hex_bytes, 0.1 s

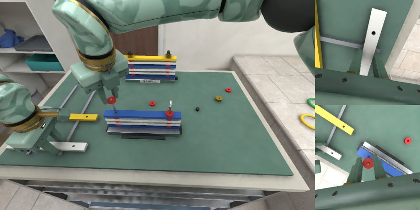R -137 262 282, -13 98 16, 73 -2 68, 24. L -314 391 199, 0 100 1, -4 1 -100, 24. Base. Head -4 46. Camera 425, 0 73 69, 100 0 0

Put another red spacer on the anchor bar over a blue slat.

7F97FB838800800800D71800800800800800800DCB800800800800800
